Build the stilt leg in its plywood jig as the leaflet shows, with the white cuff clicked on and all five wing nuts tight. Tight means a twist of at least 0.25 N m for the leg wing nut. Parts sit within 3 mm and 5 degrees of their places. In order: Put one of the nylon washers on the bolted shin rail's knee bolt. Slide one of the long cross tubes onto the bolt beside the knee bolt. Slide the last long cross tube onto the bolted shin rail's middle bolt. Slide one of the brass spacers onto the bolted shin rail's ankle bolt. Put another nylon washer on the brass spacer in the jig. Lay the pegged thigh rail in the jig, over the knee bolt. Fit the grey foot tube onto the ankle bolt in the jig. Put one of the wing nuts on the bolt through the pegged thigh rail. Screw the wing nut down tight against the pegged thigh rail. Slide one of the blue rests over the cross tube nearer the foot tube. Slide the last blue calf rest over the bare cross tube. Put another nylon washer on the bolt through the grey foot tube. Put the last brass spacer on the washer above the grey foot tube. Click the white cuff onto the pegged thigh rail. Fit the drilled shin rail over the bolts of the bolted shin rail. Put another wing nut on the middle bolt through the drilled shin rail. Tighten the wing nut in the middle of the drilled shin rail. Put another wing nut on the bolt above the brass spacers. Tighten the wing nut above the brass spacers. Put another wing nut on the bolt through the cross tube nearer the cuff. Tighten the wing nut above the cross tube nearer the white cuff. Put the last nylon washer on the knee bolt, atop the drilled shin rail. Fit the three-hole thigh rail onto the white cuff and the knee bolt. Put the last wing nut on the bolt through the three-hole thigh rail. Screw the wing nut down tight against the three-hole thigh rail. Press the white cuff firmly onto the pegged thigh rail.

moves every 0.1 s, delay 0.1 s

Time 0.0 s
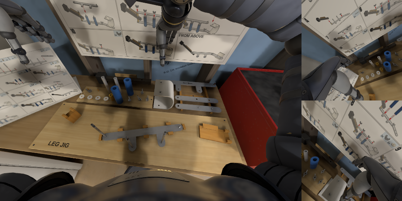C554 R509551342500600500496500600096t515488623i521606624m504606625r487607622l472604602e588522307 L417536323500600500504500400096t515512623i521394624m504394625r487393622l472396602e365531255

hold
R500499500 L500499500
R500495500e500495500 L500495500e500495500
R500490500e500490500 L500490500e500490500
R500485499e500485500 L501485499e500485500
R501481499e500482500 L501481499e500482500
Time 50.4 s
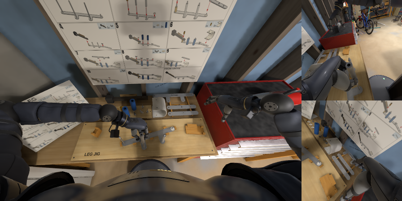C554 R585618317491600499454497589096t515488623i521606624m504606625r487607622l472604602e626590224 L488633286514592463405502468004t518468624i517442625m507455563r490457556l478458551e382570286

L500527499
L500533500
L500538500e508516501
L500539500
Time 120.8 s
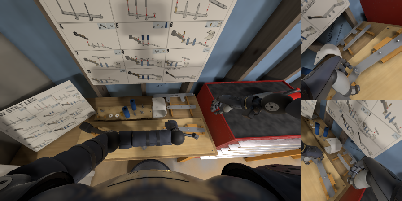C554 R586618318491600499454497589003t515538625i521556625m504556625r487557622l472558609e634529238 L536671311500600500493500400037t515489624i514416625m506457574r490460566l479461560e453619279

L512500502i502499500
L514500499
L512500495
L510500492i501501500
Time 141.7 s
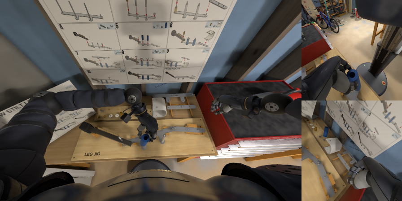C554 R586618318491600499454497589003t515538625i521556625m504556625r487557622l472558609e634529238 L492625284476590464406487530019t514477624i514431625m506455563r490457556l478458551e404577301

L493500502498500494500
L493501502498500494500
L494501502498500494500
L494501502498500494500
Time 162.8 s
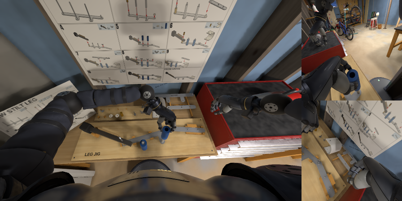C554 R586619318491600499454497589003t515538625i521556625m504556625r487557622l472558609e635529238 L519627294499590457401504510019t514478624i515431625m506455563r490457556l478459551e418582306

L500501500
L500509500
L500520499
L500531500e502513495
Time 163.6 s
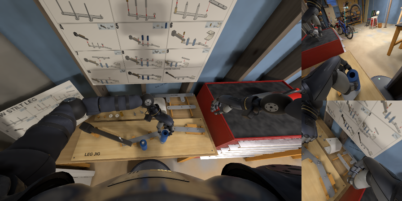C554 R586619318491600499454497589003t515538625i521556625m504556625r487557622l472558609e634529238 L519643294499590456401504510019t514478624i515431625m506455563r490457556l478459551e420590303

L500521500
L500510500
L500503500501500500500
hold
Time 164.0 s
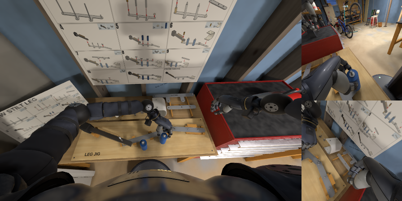C554 R586619318491600499454497589003t515538625i521556625m504556625r487557622l472558609e634529238 L519653294499590456401504510019t514478624i515431625m506455563r490457556l478459551e421594300

hold
Lt503484497i503516496
Lt501495499i501506499
Lt500501500i500499500
Lt499502500i499498500
Lt500503500i500497500
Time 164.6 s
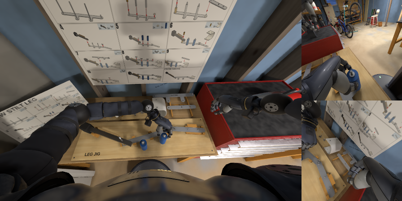C554 R586619318491600499454497589003t515538625i521556625m504556625r487557622l472558609e634529238 L519653294499590457401504510021t514479624i515430626m506455563r490457556l478459551e421594300

Lt500504500i500496500
Lt500508500i500490500m500501505r500501504l500501502
Lt501506500m500501506r500501503l501502505
Lm500500506r500502506l500501504
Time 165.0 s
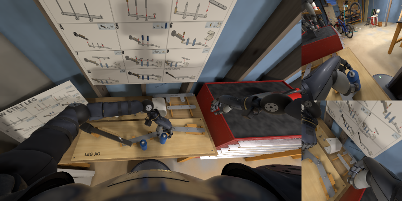C554 R586619318491600499454497589003t515538625i521556625m504556625r487557622l472558609e634529238 L519653294499590457401504510029t514484624i515424626m506456564r490458557l478459552e421594300

Lm500500506r500501504
Lm500500505l500500502
Lr500500502
L500498499m500500502r500500502l501500502
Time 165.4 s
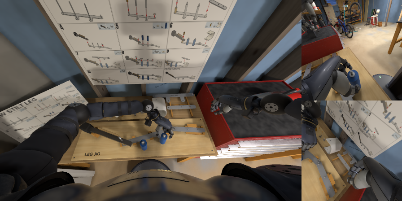C554 R586619318491600499454497589003t515538625i521556625m504556625r487557622l472558609e634529238 L519653294499590457401504510035t515488624i515419626m506456572r490459562l478460556e421594300

L499489500500499500500r500500502
L498479501500498500500r500500502l500500502
L492469503500496500500r500500502
L484464507500494500500
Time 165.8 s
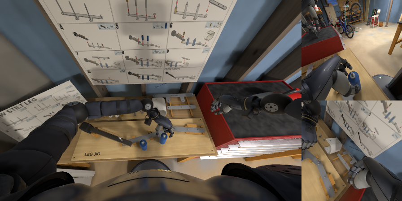C554 R586619318491600499454497589003t515538625i521556625m504556625r487557622l472558609e634529238 L519649295500590457400504508035t515488624i515419626m506456574r490459565l478460558e420592301

L472470513500493499500l501501501e468480497
L462480518499492500500
L455492521499491500500
L453502521500490500500
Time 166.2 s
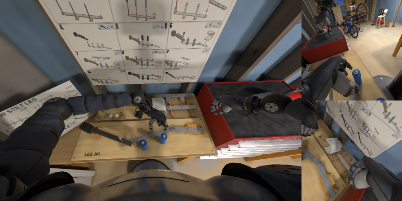C554 R586619318490600499454497589003t515538625i521556625m504556625r487557622l472558609e634529238 L508636300504590458400504498035t515488624i515419626m506456574r490460566l479461560e406584300

L453510521500490500500
L454513521500490500500
L455515522500489500500e473496477
L455515521500489500500
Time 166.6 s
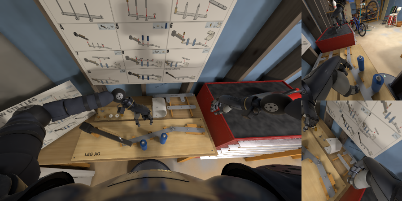C554 R586619318491600499454497589003t515538625i521556625m504556625r487557622l472558609e635529238 L488639309511590459402504482035t515488624i515419626m506456574r490460566l479461560e391583289

L454515521500489500500
L454515521500489500500
L454515521500489500500
L455515521500489500500
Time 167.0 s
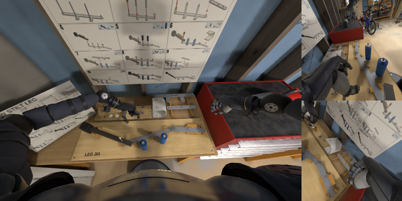C554 R586619318491600499454497589003t515538625i521556625m504556625r487557622l472558609e635529238 L469646319519590461406505466035t515488624i515419626m506456574r490460566l479461560e381582279

L455515521500489500500e490497487
L455515521501489501500
L455515521501489501500
L455516520500490500500
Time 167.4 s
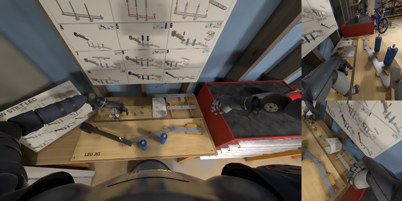C554 R586619318491600499454497589003t515538625i521556625m504556625r487557622l472558609e635529238 L449652329525590465413505451035t515488624i515419626m506456574r490460566l479461560e377582273

L456517520500491500500
L457519520500491500500
L462521518500492500500
L468522515501494501500
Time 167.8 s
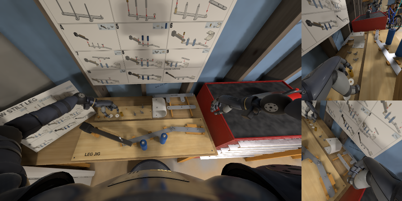C554 R586619318491600499454497589003t515538625i521556625m504556625r487557622l472558609e635529238 L430660338530590469421505439035t515488624i515419626m506456574r490460566l479461560e377585271

L479521510501496501500e509508507
L489518505500497501500
L496510502
L498503500500499500500
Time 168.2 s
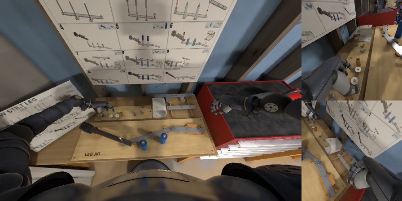C554 R586619318491600499454497589003t515538625i521556625m504556625r487557622l472558609e635529238 L420669342532591472426505433035t515488624i515419626m506456574r490460566l479461560e381589274

L500500500
hold
hold
hold
hold
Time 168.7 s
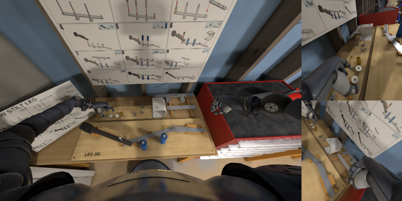C554 R586619318491600499454497589003t515538625i521556625m504556625r487557622l472558609e635529238 L420669343532591472426505432035t515488624i515419626m506456574r490460566l479461560e382589274

L500499501
hold
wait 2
L501509499t500495500i500505500
L502517499500500501500
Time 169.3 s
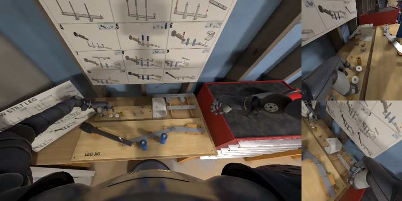C554 R586619318491600499454497589003t515538625i521556625m504556625r487557622l472558609e635529238 L420669343532591472426505432035t515488624i515419626m506456574r490460566l479461560e382589274

L501519500t500495500i500505500
L500516500t501495500i501505499l500500499
L500510499t500499500i500501500l500499500
Lt500496499i500506499m500500499r500500499l500500499
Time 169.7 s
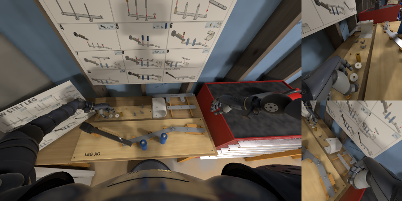C554 R586619318491600499454497589003t515538625i521556625m504556625r487557622l472558609e635529238 L420676343531591472426504432026t515482624i515425625m506456574r490460566l479461560e386593276

Lt500501500i500499500m500501500r500501500l501500500
Lm500500501
Lm500500501l500500501
hold
Lt500495500i500504500r500499500
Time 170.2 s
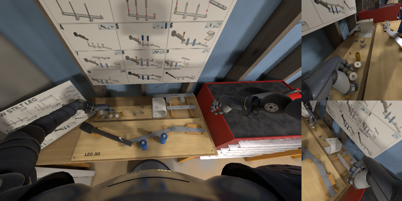C554 R586619318491600499454497589003t515538625i521556625m504556625r487557622l472558609e635529238 L420677343531591472426504432026t515482624i515425625m506457575r490460566l479461560e386594276

hold
Li500504500
Lt500496500i500504500
Li500504500
Lt500497500i500504500
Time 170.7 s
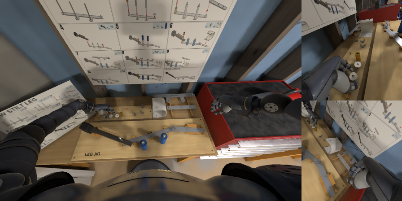C554 R586619318491600499454497589003t515538625i521556625m504556625r487557622l472558609e635529238 L420677343531591472426504432018t515476624i515430625m506457575r490460566l478461560e386594276

Lt500497500i500504500
Lt500497500i500504500
Lt500501500i499500500
Lt500497499i500504499m500500499r500500499l500500499
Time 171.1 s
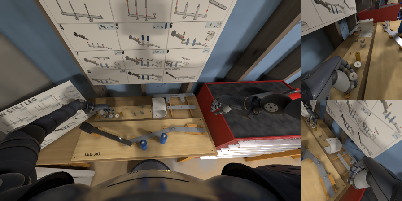C554 R586619318491600499454497589003t515538625i521556625m504556625r487557622l472558609e635529238 L420677343531591472426504432013t516473624i515433626m506457575r490460566l478461560e386594276

Lt500492498i501508498m500500497r500500497l501500497
Lt501489497i502511497
L500494500i501509497m500500497r500500497l501499497
L501484498t500489498i501510498m500500497r500500497l501500497
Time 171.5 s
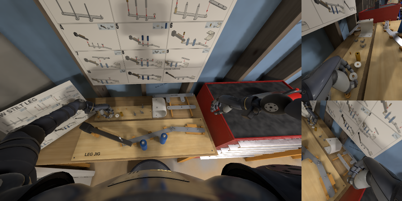C554 R586619318491600499454497589003t515538625i521556625m504556625r487557622l472558609e635529238 L420677343531591472426504432012t516473624i516435625m506456572r490460564l479461558e386594276

L505474492500498500500m500500497l501500498
L512468481500495500500m500500497r500500497l500500498e469475475
L519466471500493500500m500500497l500500498e467470469
L523466465500492499500e470469467
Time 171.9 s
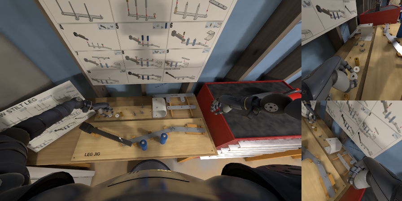C554 R586619318491600499454497589003t515538625i521556625m504556625r487557622l472558609e635529238 L423667339532591473429504430011t515472624i515435626m507456569r490460561l479460555e377587269

L526467461499491499500i502510497m500500497r500499497l500499498
L527469460499490500500
L527470460500490499500m500500497
L528471460500491499500
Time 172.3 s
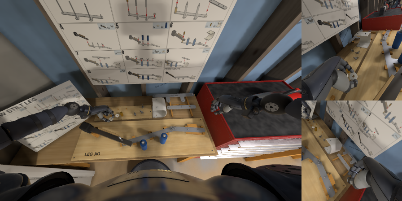C554 R586618318491600499454497588003t515538625i521556625m504556625r487557622l472558609e635529238 L433653323534591477439503421011t515472624i516435625m507456565r490459557l479460552e366573256

L527473461499491499500i501510497m500499498r500499499l500499499
L525477464499492499500
L524480466500493499500
L524485465500493499500r499498499
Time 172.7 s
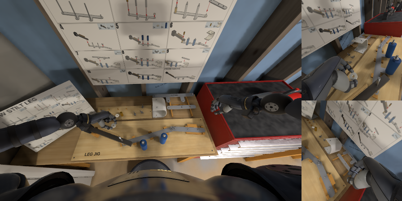C554 R586618318491600499454497588003t515538625i521556625m504556625r487557622l472558609e634529238 L444641307538591483450504413011t515472624i516435625m507455563r490458556l478459551e362563245

L523490466499493500500e499502485
L518500475499495500500
L511511485500497499500
L505510495
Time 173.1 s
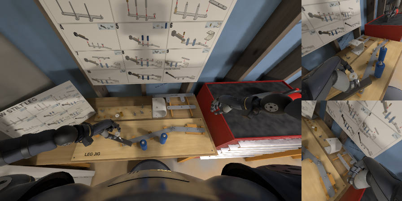C554 R586619318491600499454497589003t515538625i521556625m504556625r487557622l472558609e634529238 L453638293539591486459504409012t515472624i516435625m507455562r490457556l478458551e361564240

hold
L499501500
hold
hold
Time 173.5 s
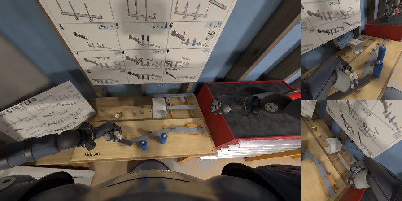C554 R586619318491600499454497589003t515538625i521556625m504556625r487557622l472558609e635529238 L455640291541590486460504409012t515472624i516435625m507455562r490457556l478458551e361565239

L500502500
L500504501499499500500
L500505500
L500505500
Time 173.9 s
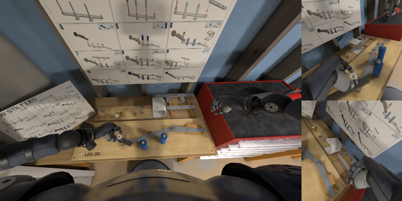C554 R586619318491600499454497589003t515538625i521556625m504556625r487557622l472558609e634529238 L455641291541590486460504408012t515472624i516435625m507455562r490457556l478458551e361566240

L500505500
L499505500
L499505500
L500505500
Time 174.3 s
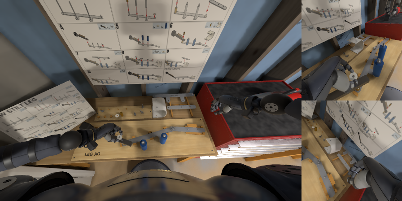C554 R586619318491600499454497589003t515538625i521556625m504556625r487557622l472558609e634529238 L455643291541590486460504408012t515472624i516435625m507455562r490457556l478458551e362567240

L501505500
L500504500
L500503500
L500501500
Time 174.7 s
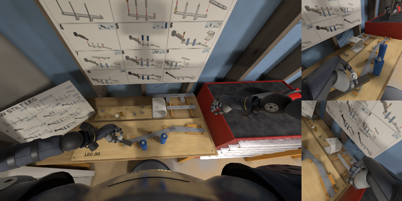C554 R586619318491600499454497589003t515538625i521556625m504556625r487557622l472558609e635529238 L455645291541590486460504408012t515472624i516435625m507455562r490457556l478458551e362569240

hold
Lt502489497i501509497
L500501500
L500507500
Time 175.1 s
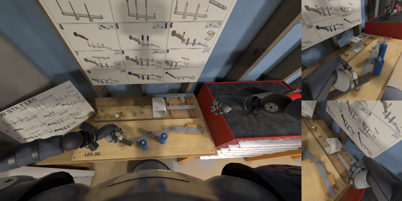C554 R586619318491600499454497589003t515538625i521556625m504556625r487557622l472558609e635529238 L455646291541590486460504408012t515472624i516435625m507455562r490457556l478458551e362569240

L500514500
L500521500
L500525500t499490498
L500522500
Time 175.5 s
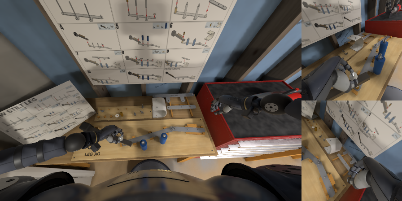C554 R586619318491600499454497589003t515538625i521556625m504556625r487557622l472558609e635529238 L455651291541590486460504408011t517472624i515435625m507455562r490457556l478458551e363573241

L500516499
L500509499
hold
hold
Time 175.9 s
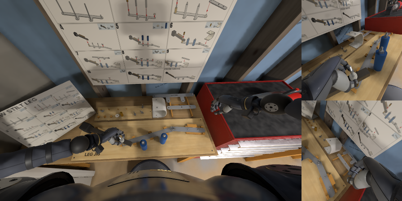C554 R586619318491600499454497589003t515538625i521556625m504556625r487557622l472558609e635529238 L455659291541590486460504408011t515472624i515435625m507455562r490457556l478458551e364577241

Lt500492497i501508498
Lt500497499i500503499
Lt500501500i500499500
Lt500502500i500498500
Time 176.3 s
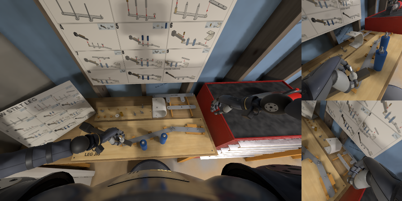C554 R586619318491600499454497589003t515538625i521556625m504556625r487557622l472558609e635529238 L455659291541590486460504408013t515473624i515435625m507455562r490457556l478458551e364577241

Lt500503500i500497500
Lt500504500i500496500
Lt500508500i500493500m500501505r500501502l500501501
Lt500506500m500502507r500502506l501502505
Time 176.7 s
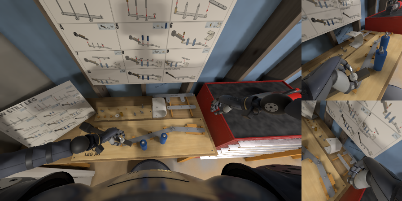C554 R586619318491600499454497589003t515538625i521556625m504556625r487557622l472558609e634529238 L455659291541590486460504408019t515476624i515430625m507455563r490457556l478458551e364577241

Lm500502507r500502504l500501504
Li500498500m500500506r501503504l500501503
Lm500499505r501502504l501502503
L500499500l501501503
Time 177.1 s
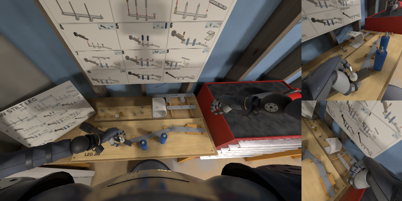C554 R586619318491600499454497589003t515538625i521556625m504556625r487557622l472558609e635529238 L455659291541590486460504408025t515481624i515425625m507457572r490460562l478460556e364577241

L500498500r500500502
L499491501r499500502l500500501
L498481501r499499501l500500501
L492472505r500499501l500500501
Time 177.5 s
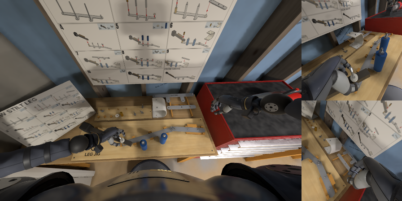C554 R586619318491600499454497589003t515538625i521556625m504556625r487557622l472558609e635529238 L454656291541590486460504408026t515482624i515425625m507456574r490461565l479461558e364576241

L485469510r500499501
L477477515
L472489519
L469497522
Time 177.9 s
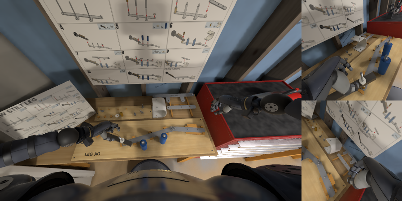C554 R586619318491600499454497589003t515538625i521556625m504556625r487557622l472558609e634529238 L447645296540590486460504408026t515482624i515425625m507456574r490460566l478461559e361565240

L470503523500500500500
L471507523
L475510528
L479513537
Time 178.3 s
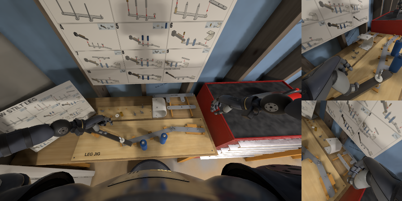C554 R586619318491600499454497589003t515538625i521556625m504556625r487557622l472558609e635529238 L434647307540590486460503408026t515482624i515425625m507456574r490460566l478461559e361561241

L489514544
L501514547e511521535
L512513548e514521539
L519513546501500501500
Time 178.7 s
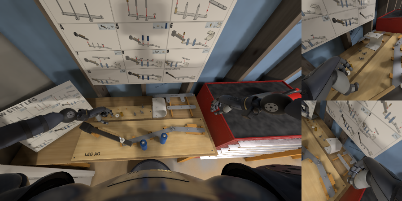C554 R586619318491600499454497589003t515538625i521556625m504556625r487557622l472558609e635529238 L432653326541590486460503408026t515482624i515425625m507456574r490460566l478461559e364569251

L521516541
L518519535
L513520525
L507520514
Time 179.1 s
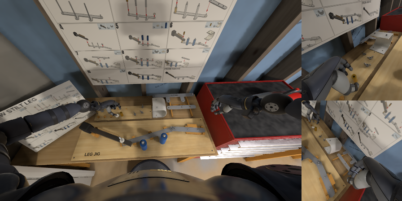C554 R586618318491600499454497589003t515538625i521556625m504556625r487557622l472558609e634529238 L440660343540590486460504409026t515482624i515425625m507456574r490460566l478461559e372579267

L503515507
hold
hold
hold
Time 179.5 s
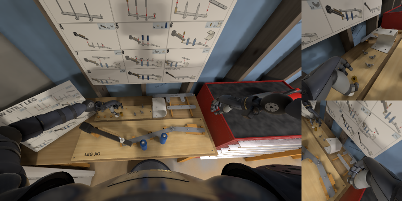C554 R586618318491600499454497589003t515538625i521556625m504556625r487557622l472558609e634529238 L441665346540591486460504408026t515482624i515425625m507456574r490460566l478461559e377584271

hold
L500509500t500498500i500501500
L500517500t500493499i501506500m500500499r500500499l501499499
L500519499t500499500i500501500m499500500r500501500l501500500
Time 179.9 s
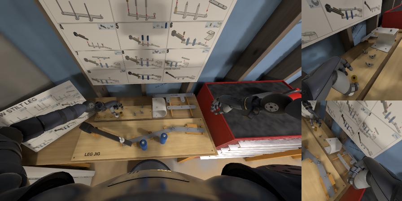C554 R586618318491600499454497589003t515538625i521556625m504556625r487557622l472558609e634529238 L441668345540591486460504408025t515481624i515425625m507456574r490460566l478461559e377585271

L499516500t500495500i500504500m500500499r500500499
L500510500500500501500t500502501i500499501m500500501r500500501l500500501
hold
Li500498500
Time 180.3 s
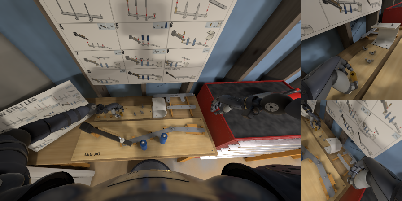C554 R586618318491600499454497589003t515538625i521556625m504556625r487557622l472558609e634529238 L441673345539591486460503408020t515478624i515428626m506457574r490460566l479461559e380590271

hold
Lt500494500i500506500
Li500505500
Lt500494500i500505500
Lt500494500i500506500
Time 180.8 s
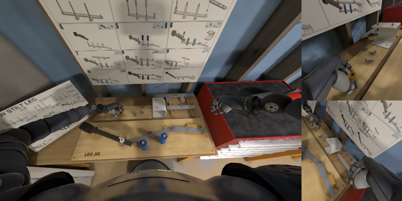C554 R586618318491600499454497589003t515538625i521556625m504556625r487557622l472558609e634529238 L441673345539591486460503408016t515475625i516431626m506456574r490460566l479461560e380590271

Lt500495500
Lt500495500i500505500
Lt500494500i500506500
Lt500496499i500504499
